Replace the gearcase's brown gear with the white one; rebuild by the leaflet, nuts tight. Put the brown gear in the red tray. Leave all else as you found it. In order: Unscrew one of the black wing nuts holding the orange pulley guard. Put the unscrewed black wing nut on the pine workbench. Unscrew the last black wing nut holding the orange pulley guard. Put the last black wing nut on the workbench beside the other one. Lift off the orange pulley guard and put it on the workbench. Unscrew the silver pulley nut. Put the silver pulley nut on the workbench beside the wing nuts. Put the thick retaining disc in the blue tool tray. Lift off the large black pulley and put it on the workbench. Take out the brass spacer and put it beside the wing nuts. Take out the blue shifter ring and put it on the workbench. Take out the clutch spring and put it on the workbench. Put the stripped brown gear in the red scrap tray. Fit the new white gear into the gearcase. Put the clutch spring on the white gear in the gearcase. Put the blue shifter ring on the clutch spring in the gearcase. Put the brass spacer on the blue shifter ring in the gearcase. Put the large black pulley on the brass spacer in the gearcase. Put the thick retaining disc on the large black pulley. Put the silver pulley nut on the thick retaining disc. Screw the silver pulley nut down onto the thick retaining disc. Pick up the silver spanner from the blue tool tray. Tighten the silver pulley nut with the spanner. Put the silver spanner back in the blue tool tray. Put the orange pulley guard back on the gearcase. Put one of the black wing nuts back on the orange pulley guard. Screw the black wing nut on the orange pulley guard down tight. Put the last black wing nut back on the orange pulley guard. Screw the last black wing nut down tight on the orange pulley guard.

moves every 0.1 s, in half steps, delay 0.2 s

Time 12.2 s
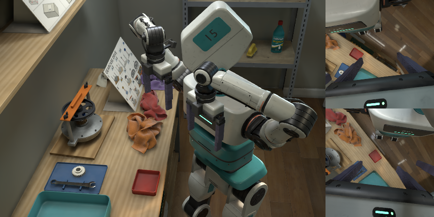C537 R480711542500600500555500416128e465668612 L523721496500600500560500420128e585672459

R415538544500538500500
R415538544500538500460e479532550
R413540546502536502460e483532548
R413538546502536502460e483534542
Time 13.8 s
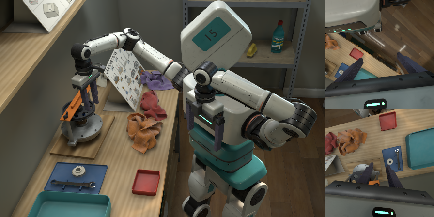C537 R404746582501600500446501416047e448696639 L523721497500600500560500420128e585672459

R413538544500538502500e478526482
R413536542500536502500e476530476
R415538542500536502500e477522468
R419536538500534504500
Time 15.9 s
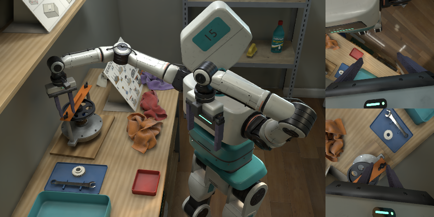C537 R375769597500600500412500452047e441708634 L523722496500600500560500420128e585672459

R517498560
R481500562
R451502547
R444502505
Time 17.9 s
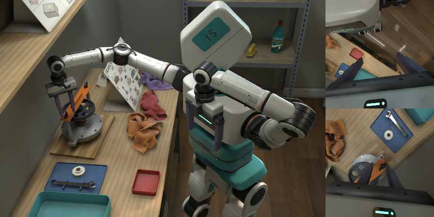C537 R375768597500600501412500452047e441709635 L522722497500600500560500420128e585672459

R509498562e517512540
R473500559
R449502539
R446502497
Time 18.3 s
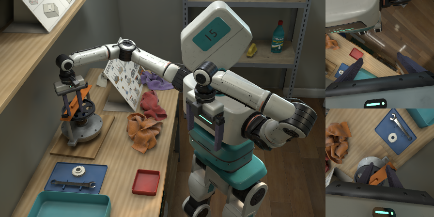C537 R381768605499600500412499452047e444711643 L523721496500600500560500420128e585672459

R459500459
R493498438
R529498437
R551498465e517494536
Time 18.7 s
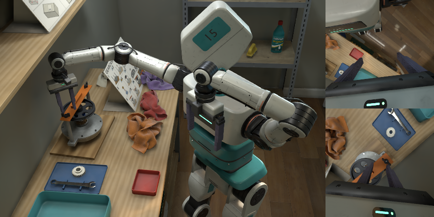C537 R371768603501600500412501453047e440709632 L523721497500600500560500420128e585672459

R556498505e525500556
R535500541
R507500564
R471500557
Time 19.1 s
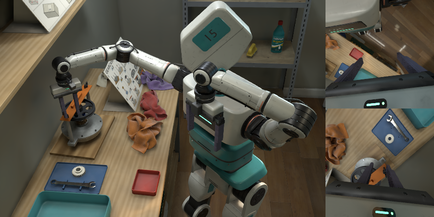C537 R381768598499600500412499452047e444710641 L523722496500600500560500420128e585672459

R449498541
R460488517500488500500
R482476500500476500500
R487478474500472502500
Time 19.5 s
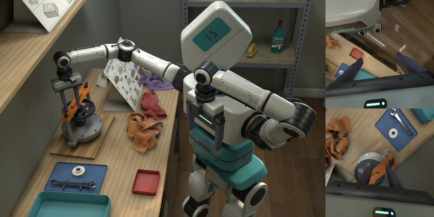C537 R375767609501600500413500451047e442710639 L523721497500600500560500420128e585672459

R485490456502470502500
R483498452502470500500
R485500460500474500500
R492500480500484500500
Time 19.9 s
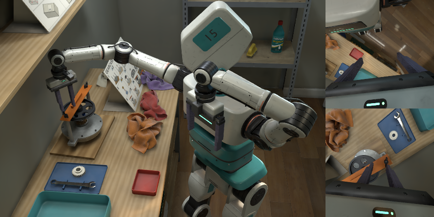C537 R372764603500600500426500433047e439708630 L523721497500600500560500420128e585672459

R498500494
hold
hold
R500504502500506502500e504494508
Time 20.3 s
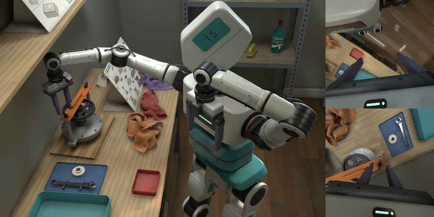C537 R370764599501600500433501426047e438708627 L523721497500600500560500420128e585672459

R500510502500510502500
R500520502498510500500
R500530500500508500500
R500530500500504500500
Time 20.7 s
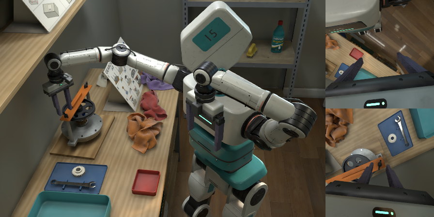C537 R370765599500600500429500429047e439708628 L523721497500600500560500420128e585672459

R500522500
R500512500
R500504500
hold
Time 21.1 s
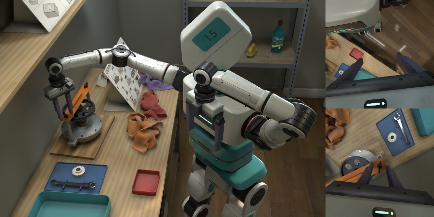C537 R370771599500600500427500431047e439710629 L523722497500600500560500420128e585672459

R500500500500500500465
hold
hold
hold
hold
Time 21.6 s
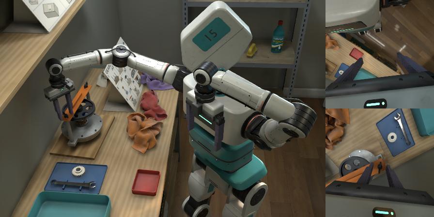C537 R370771599500600500427500431034e439711630 L523722497500600500560500420128e585672459

hold
hold
R500500500500500500495
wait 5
R500500500500450500500
R500498500500402500500e500500500
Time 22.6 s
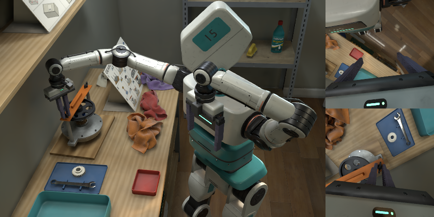C537 R370771599500600500427500431017e439711629 L523722496500600500560500420128e585672459

R500498500500388500500
R500498500500386500500
R500498500500386500500e500500498
R500498500500386500500
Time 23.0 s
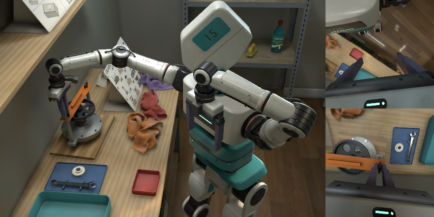C537 R370771599500600500499500400017e438712630 L523722497500600500560500420128e585672459

R500498500500384500500
R502498500500384500500
R502498500500386500500e500498500
R502498500500386500500
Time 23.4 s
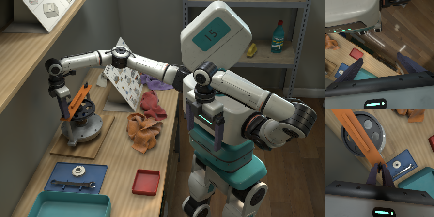C537 R370771599500600500576500435017e438712630 L523721497500600500560500420128e585672459

R502498500500386500500
R502498500500394500500
R500496500500434500500
R500494500500476500500
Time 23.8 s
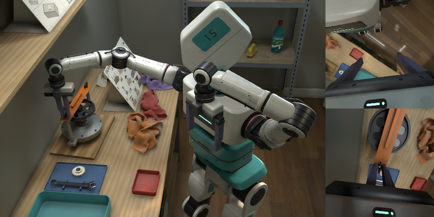C537 R370771599500600500599500514017e438713630 L523721497500600500560500420128e585672459

hold
hold
hold
R500488500
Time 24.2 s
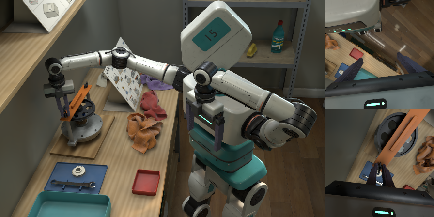C537 R370770599500600500597500524017e438713629 L523722496500600500560500420128e585672459

R502474500500502500500e502484494
R508462498500512500500e506478498
R518458494500526500500
R532466487500546500500
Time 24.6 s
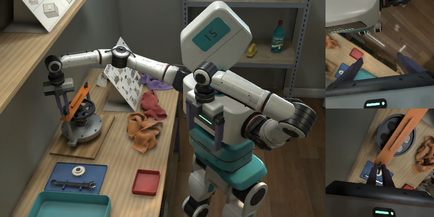C537 R371765599500600500598500520017e439710629 L523722496500600500560500420128e585672459

R542478485500564498500
R548500485500572498500
R550522483500574498500e515506538
R550548483498574498500e515512540
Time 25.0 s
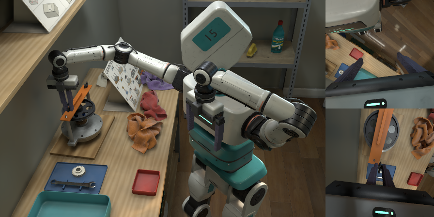C537 R379760596500600500597501477017e441709635 L523722496500600500560500420128e585672459

R548568483498574498500
R546582485498570498500
R544588485500566498500
R542590485500564500500
